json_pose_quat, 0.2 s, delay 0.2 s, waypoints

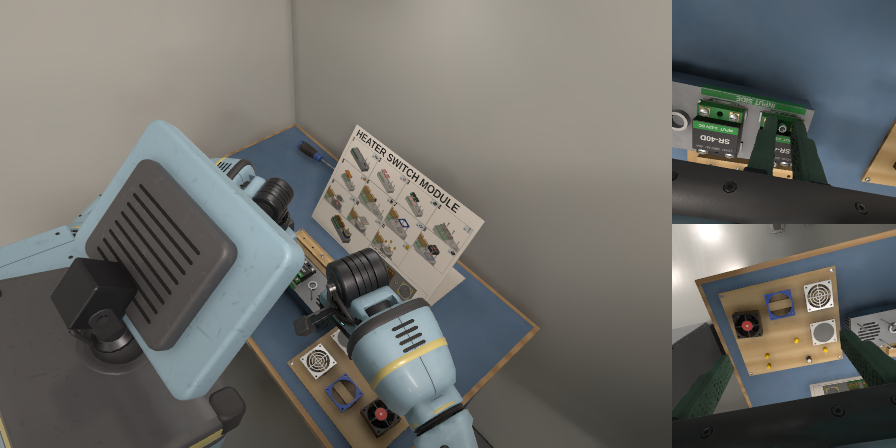R 407 -145 238, 0 0 -100, 0 100 0, 110. L 480 199 71, -1 4 -100, 1 100 4, 16. Base. Camera 146 -379 973, 44 48 -76, 77 -64 4
{"right": {"position": [0.407, -0.145, 0.238], "rotation": [0.000, 0.000, -1.000, 0.000], "gripper": 0.110}, "left": {"position": [0.480, 0.199, 0.071], "rotation": [0.003, -0.003, -1.000, -0.020], "gripper": 0.016}, "base": [0.000, 0.000, 0.000]}

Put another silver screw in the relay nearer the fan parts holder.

{"right": {"position": [0.407, -0.146, 0.238]}, "left": {"position": [0.525, 0.175, 0.091], "rotation": [0.002, -0.004, -1.000, -0.019]}}
